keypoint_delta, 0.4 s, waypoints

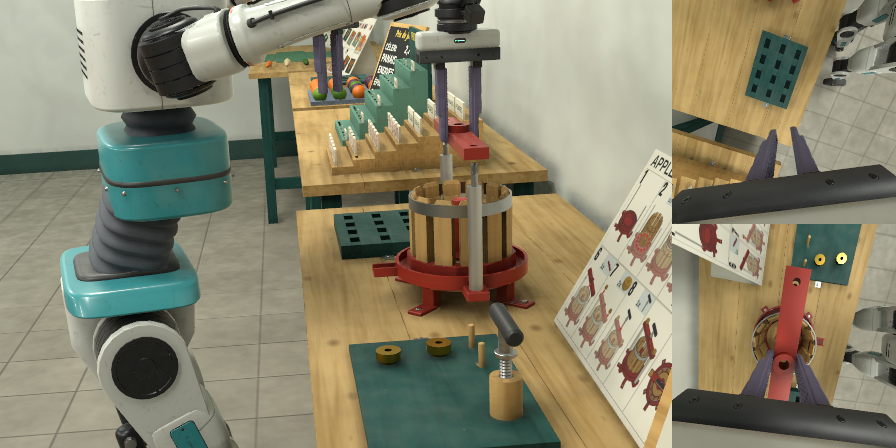R 186 279 1570, 0 100 0, -100 0 -6, 38. L -25 250 2049, 0 100 0, -86 0 -51, 25. Base. Camera 554, -1 26 97, 100 5 0

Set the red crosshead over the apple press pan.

R499502500491499500512500501 L500500500 B500500500
